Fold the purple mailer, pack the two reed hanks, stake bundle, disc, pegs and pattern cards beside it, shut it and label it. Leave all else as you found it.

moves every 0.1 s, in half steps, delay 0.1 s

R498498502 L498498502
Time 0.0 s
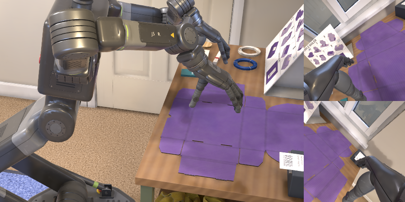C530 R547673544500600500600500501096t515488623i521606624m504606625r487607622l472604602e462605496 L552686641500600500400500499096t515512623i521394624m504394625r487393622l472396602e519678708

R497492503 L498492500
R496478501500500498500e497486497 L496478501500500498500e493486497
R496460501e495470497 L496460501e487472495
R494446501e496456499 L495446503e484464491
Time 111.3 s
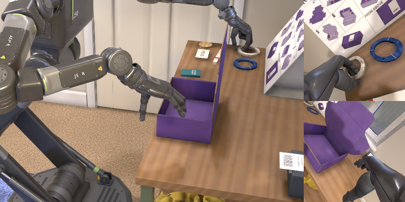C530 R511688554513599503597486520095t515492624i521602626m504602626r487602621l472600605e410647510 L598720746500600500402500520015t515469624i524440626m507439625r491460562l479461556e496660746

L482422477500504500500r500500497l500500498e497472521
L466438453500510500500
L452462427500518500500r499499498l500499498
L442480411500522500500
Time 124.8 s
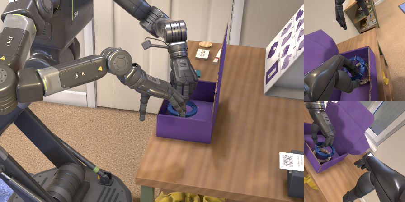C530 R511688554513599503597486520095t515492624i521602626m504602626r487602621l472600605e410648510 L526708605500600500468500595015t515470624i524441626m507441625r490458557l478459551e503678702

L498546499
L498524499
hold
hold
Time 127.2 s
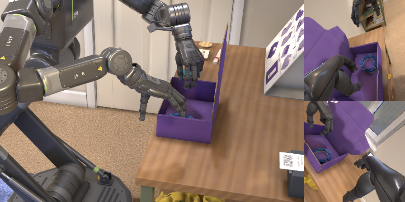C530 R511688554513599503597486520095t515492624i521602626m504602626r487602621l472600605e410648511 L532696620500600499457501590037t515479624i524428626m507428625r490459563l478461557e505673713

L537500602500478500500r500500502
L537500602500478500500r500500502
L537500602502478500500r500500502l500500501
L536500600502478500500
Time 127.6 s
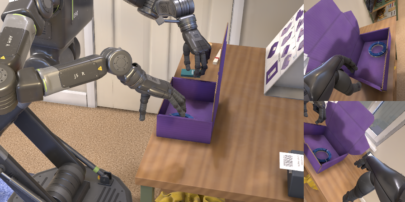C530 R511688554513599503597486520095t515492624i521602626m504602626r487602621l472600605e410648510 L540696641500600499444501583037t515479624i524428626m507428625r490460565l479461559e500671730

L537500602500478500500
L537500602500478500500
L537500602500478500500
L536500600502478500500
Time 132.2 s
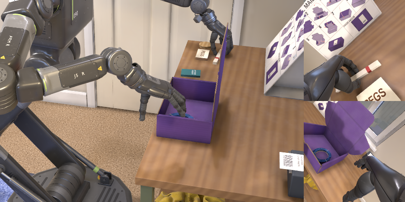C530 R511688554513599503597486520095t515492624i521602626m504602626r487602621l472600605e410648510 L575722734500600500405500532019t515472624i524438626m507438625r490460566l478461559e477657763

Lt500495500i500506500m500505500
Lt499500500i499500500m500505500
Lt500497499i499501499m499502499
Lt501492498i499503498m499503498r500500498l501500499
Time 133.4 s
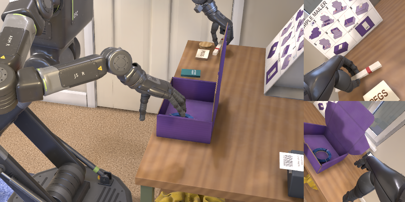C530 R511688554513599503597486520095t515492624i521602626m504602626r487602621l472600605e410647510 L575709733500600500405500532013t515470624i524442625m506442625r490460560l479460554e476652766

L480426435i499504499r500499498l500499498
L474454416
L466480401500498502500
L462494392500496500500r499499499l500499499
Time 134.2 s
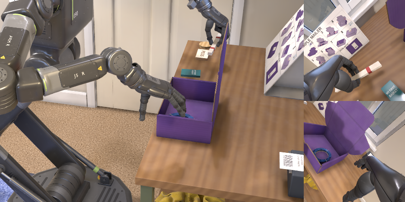C530 R511688554513599503597486520095t515492624i521602626m504602626r487602621l472600605e410648510 L564696697500600500404500529013t515470624i524442625m506442625r490459557l478458551e483656761

L462500392500496500500e544540436
L464498391
L464500389500498500500
L464500391500496500500
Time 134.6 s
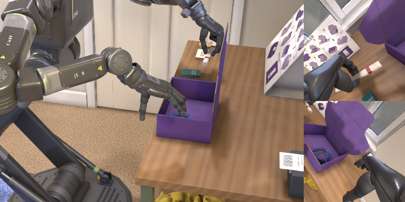C530 R511688554513599503597486520095t515492624i521602626m504602626r487602621l472600605e410647510 L557695675500600500404500527013t515470624i524442625m507441625r490457556l478458551e490664749

L462500390
L462500390500496500500
L464500389
L464500391500498500500e534518401
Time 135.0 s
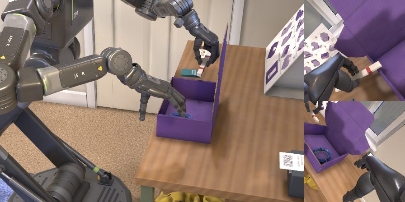C530 R511688554513599503597486520095t515492624i521602626m504602626r487602621l472600605e410647510 L550696653500600500403500524013t515470624i524442625m507441625r490457556l478458551e498672732

L464498391500498500500
L462500392500496500500
L462500392500496500500
L462500390500496500500
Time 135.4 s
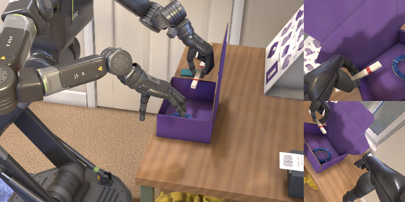C530 R511688554513599503597486520095t515492624i521602626m504602626r487602621l472600605e410648510 L543696631500600500402500522013t515470624i524442625m507441625r490457556l478458551e503676712

L470504398499498496500
L480514416499498488500e498500433
L494528440497498478500
L507540461493500469500
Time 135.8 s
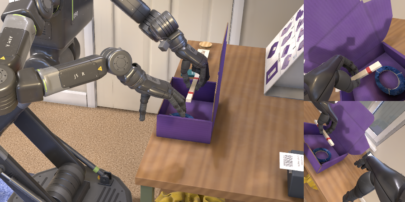C530 R511688554513599503597486520095t515492624i521602626m504602626r487602621l472600605e410648510 L539697613505600499402505520013t515470624i524442625m507441625r490457556l478458551e504677693

L515552476491500463500
L520558481491500463500
L519564485493500471500
L518570490e486514503
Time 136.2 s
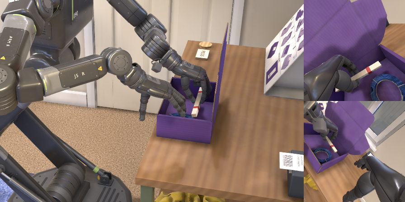C530 R511688554513599503597486520095t515492624i521602626m504602626r487602621l472600605e410648510 L543708607528596494406529519013t515470624i524442625m507441625r490457556l478458551e500681693

L513566495
L508550498
L500532500
L498514499
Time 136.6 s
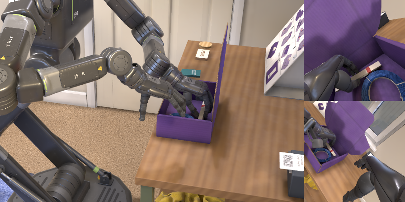C530 R511688554513599503597486520095t515492624i521602626m504602626r487602621l472600605e410648510 L546719606532595493407532519013t515470624i524442625m507441625r490457556l478458551e497684693

hold
hold
hold
L498500500t501496499i499503499m500502499
L496496501t501500500i500500501m500501500
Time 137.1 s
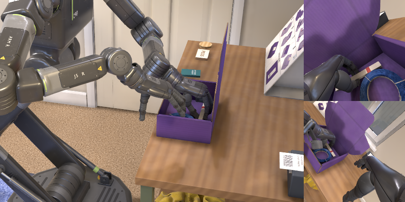C530 R511688554513599503597486520095t515492624i521602626m504602626r487602621l472600605e410648511 L546720606532595493407532519013t515469624i524442625m507441626r490457556l478458551e496685693

L490474500502500508500t500501500i500499500m500499500
L480448503504500518500t500501500i500498500m500498500
L472420503506500527500t500502500i500498499m500497500e529468485
L465408506508500535500t500503500i500497500m500497500e536462479
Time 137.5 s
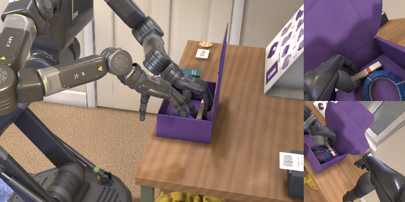C530 R511688554513599503597486520095t515492624i521602626m504602626r487602621l472600605e410648510 L545715607526596494406527519016t515471625i524441626m507440626r490457556l478458551e497684693

L467408516508502535500t500507500i500490500m500491500r500501502l501502502
L475424533507502531500t500504500i500491500r500502506l500501503
L492450562505504519500t500502500r500501505l500502506
L505476589502504510500r500501503
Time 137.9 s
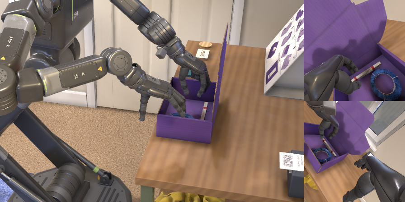C530 R511688554513599503597486520095t515492624i521602626m504602626r487602621l472600605e410648510 L538699610504600499402504520029t515476625i524432626m507432626r490458559l478460553e503677691

L513494608503506503500r500500502l500500503
L516500611502506501500r500500502l501500502e491492611
L516500611500506500500r500500502e486486614
L516500611500506500500r500500502e480482614
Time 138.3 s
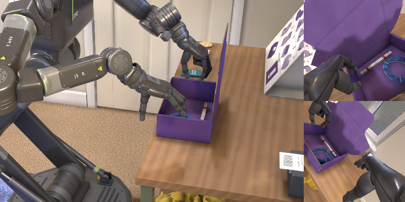C530 R511688554513599503597486520095t515492624i521602626m504602626r487602621l472600605e410648510 L540696630500600500403500524031t515476625i524430626m507430626r490459563l478460558e503677709

L514500612500506500500r500500502l500500501
L516498611500506500500
L516500611500506500500r500501501
L516500609r500501501
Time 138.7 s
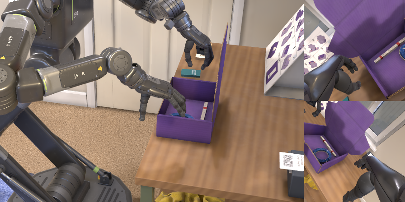C530 R511688554513599503597486520095t515492624i521602626m504602626r487602621l472600605e410648510 L544696653500600499404500528031t515476625i524430626m507430626r490459565l478461559e497673732

L516500611502504500500
L516500609502506500500
L516500611500506500500
L516498611500506500500e451432578
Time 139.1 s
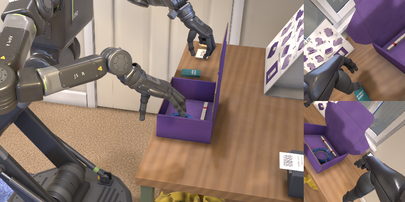C530 R511688554513599503597486520095t515492624i521602626m504602626r487602621l472600605e410648510 L548696676500600500405500532031t515476625i524430626m507430626r490460566l478461559e487664752

L516498611500506500500e452426567
L516500611500506500500
L516500611500506500500
L517500613500506500500
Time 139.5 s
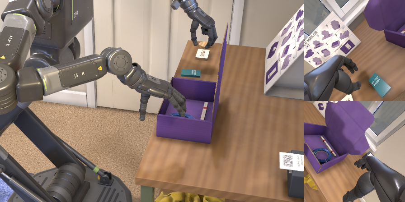C530 R511688554514599503597486520095t515492624i521602626m504602626r487602621l472600605e410647510 L551696698500600500407500536031t515476625i524430626m507430626r490460566l478461559e476648768

L517498613
L516498611500504500500
L514498612500506500500
L514500610500506498500
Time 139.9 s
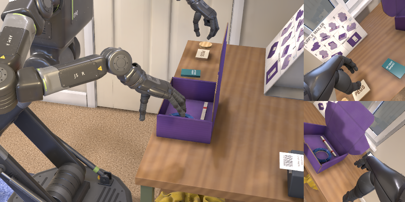C530 R511688554513599503597486520095t515492624i521602626m504602626r487602621l472600605e410647511 L556696721500600500408500540031t515476625i524430626m507430626r490460566l478461559e468633774

L514500610500506498500
L514506610500506500500
L513524598
L510544584500504500500
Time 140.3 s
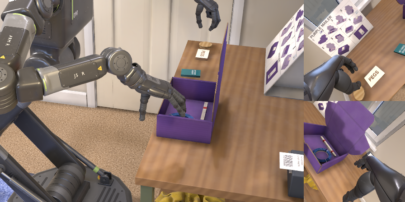C530 R511688554513599503597486520095t515492624i521602626m504602626r487602621l472600605e410647511 L559696744500600500410500543031t515476625i524430626m507430626r490460566l478461559e465625776

L505566556
L501572531
L496550509
hold
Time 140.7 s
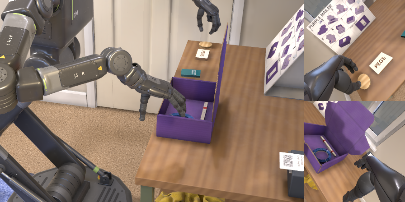C530 R511688554513599503597486520095t515492624i521602626m504602626r487602621l472600605e410647510 L562708757500600499411500545031t515476625i524430626m507430626r490460566l478461559e466633775

L494500499
hold
hold
L498514500t500505500i500495500m499495500
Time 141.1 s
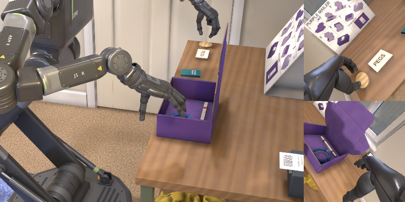C530 R511688554513599503597486520095t515492624i521602626m504602626r487602621l472600605e410647510 L562710757500600500411500545031t515476625i524430626m507430626r490460566l478461559e467635775

L500530502t500510500i500490500m499490500
L503540503t500515500i500485500m500485500
L503540503t500517500i500483500m500483500
L499538502t500514500i500487500m500487500
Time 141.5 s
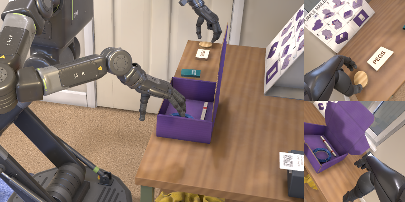C530 R511688554513599503597486520095t515492624i521602626m504602626r487602621l472600605e410647510 L563716758500600500411500545055t515488625i524418626m506418626r490460566l478461559e468639773

L496536501
L496522499
hold
Lm500499500
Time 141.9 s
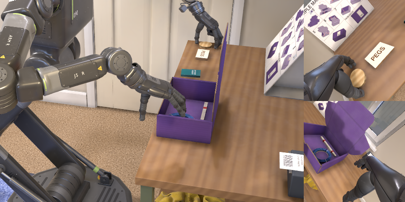C530 R511688554513599503597486520095t515492624i521602626m504602626r487602621l472600605e410647510 L563722758500600500411500545076t515499625i524408626m506408626r490460566l478461559e469645772

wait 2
Lt500496500i500504500m500505500
Lt500490500i500510500m500511500
Lt500490500i500511500m500512500
Lt500490500i500511500m500512500
Lt500491500i500506500m500505500
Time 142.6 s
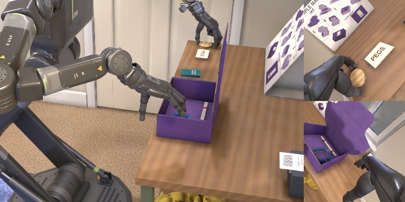C530 R511688554513599503597486520095t515492624i521602626m504602626r487602621l472600605e410647511 L563722758500600500411500545060t515491625i524417626m506417626r490460566l478461559e469645772

Lt500491500i500505500m500505500
Lt500501500i499501500m500501500
Lt501497499i499504499m500504499r500500499l501500499
Lt501492499i499506499m500506499r500500497l501500497
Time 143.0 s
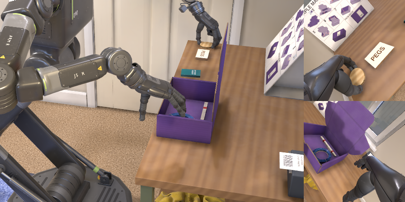C530 R511688554513599503597486520095t515492624i521602626m504602626r487602621l472600605e410647511 L563722758500600500411500545052t515488625i524421626m506421626r490460566l478461559e469645772

Lt501489499
L496486499t501487499i500507499m500506499r500500497
L494462499r500500497l500500498
L495432497m500506499l500500498
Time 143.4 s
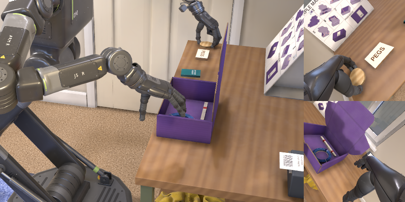C530 R511688554513599503597486520095t515492624i521602626m504602626r487602621l472600605e410647510 L563721758500600500411500545050t515487625i524423625m506423625r490460563l479460556e469644772

L494408491r500500497l500499498
L490400476
L485404454r500499497l500499498
L481426430
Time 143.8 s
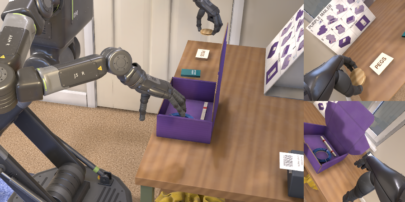C530 R511688554513599503597486520095t515492624i521602626m504602626r487602621l472600605e410647510 L562704755500600500411500545050t515488625i524423625m506423625r490460559l479460554e467633775

L478454409
L475482395r500499498l500499498
L473494387
L473498385
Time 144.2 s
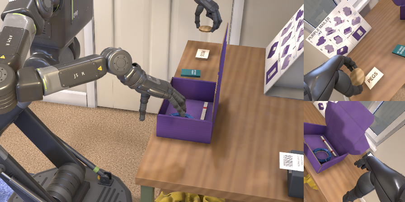C530 R511688554513599503597486520095t515492624i521602626m504602626r487602621l472600605e410647511 L558696736500600500411500545050t515488625i524423625m506423625r490459557l478459552e465627776

L473500385r499498499
L473498387
L473498385e539576472
L473498385e545578465
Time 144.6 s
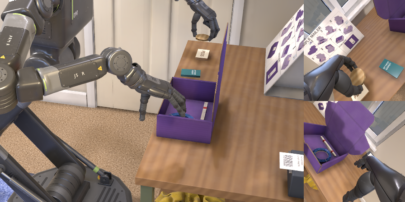C530 R511688554513599503597486520095t515492624i521602626m504602626r487602621l472600605e410647511 L554696713500600500411500545050t515488625i524423625m506423625r490457556l478458551e469636774

L473500385
L473500385
L473500385
L473500385
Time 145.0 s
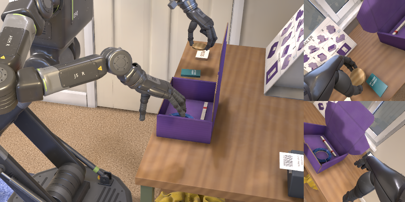C530 R511688554513599503597486520095t515492624i521602626m504602626r487602621l472600605e410648510 L549695690500600500411500545050t515488625i524423625m506423625r490457556l478458551e477650766

L473500385
L473500385
L472500383
L473500385
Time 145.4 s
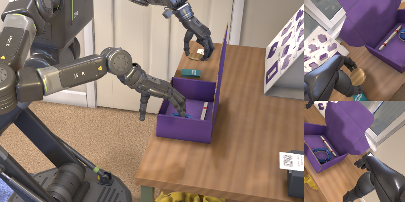C530 R511688554513599503597486520095t515492624i521602626m504602626r487602621l472600605e410648510 L544696667500600500411500545050t515488625i524423625m506423625r490457556l478458551e488665751

L473500385
L473500385
L473500385e540522392
L476506391e531516398
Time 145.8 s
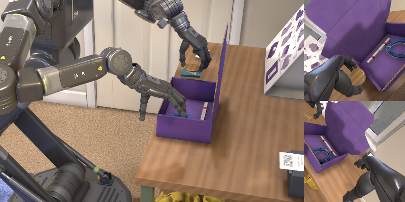C530 R511688554513599503597486520095t515492624i521602626m504602626r487602621l472600605e410648510 L539696644500600500411500545050t515488625i524423625m506423625r490457556l478458551e498674730

L478518398e519516407
L481544420
L485574446
L491592471
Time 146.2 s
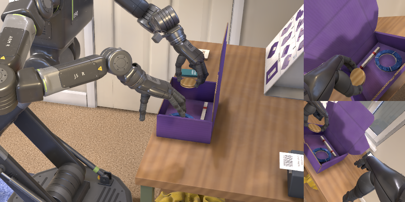C530 R511688554513599503597486520095t515492624i521602626m504602626r487602621l472600605e410648510 L536702625500600500411500545050t515488625i524423625m506423625r490457556l478458551e501678712

L493592487
L495578495
L498556499
L498534500
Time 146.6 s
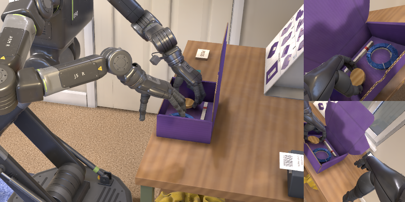C530 R511688554513599503597486520095t515492624i521602626m504602626r487602621l472600605e410648511 L535718623500600500411500545050t515488625i524423625m506423625r490457556l478458551e496684710

L498516500
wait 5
L498502500
hold
hold
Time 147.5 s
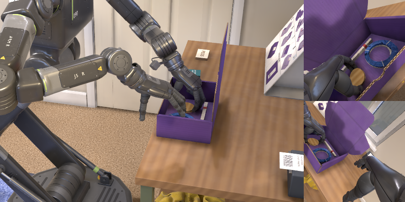C530 R511688554513599503597486520095t515492624i521602626m504602626r487602621l472600605e410648511 L535722623500600499411500545050t515488625i524423625m506424625r490457556l478458551e494685711

L498500500t500494500i499503500m500503500
L498494500t499500500i500501500m500501500e510492498
L498476499t500501500i500499500m500499500e516486496
L497452497t500501500i500498500m500498500
L498422499t500502500i500497500m500497500
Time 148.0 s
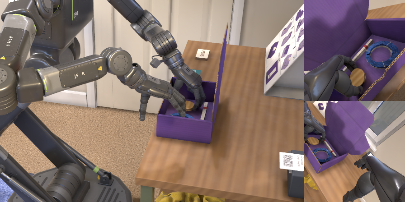C530 R511688554513599503597486520095t515492624i521602626m504602626r487602621l472600605e410648510 L535719623500600500411500545052t515490625i525422625m506422626r490457556l478458551e495684711

L496404501t500503500i500497500m500497500
L498404511502498500500t500507500i500491500m500490500r500501504l501502502
L504418524i500491500m500490500l501502503
L509448555500496500500t500504500i499493500r500502507l501502506
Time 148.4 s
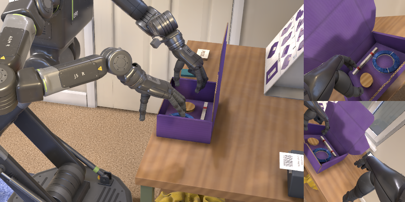C530 R511688554513599503597486520095t515492624i521602626m504602626r487602621l472600605e410648511 L535701624500600500410500544064t515494625i524415625m506415626r490458558l478459552e500680709

L514476583500494500500e499480572
L518494601500492500500r500499503l500501503e486480590
L519498605500492502500r500500502l500500502
L519500605500492502500r500500502l500500502
